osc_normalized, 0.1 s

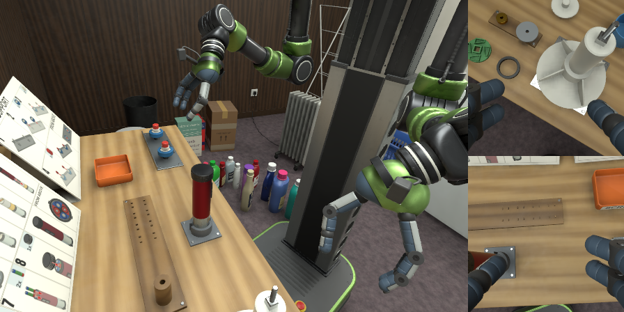R 461 -220 303, 48 -13 -87, -26 -97 0, 66, tips 0 -42 145, 12 41 146, -12 41 147. L 511 290 260, 52 8 -85, 16 -99 0, 69, tips 0 44 146, 12 -43 147, -12 -43 147. Base. Camera 826 335 573, -61 -60 -52, -74 67 8

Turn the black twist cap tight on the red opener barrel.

done
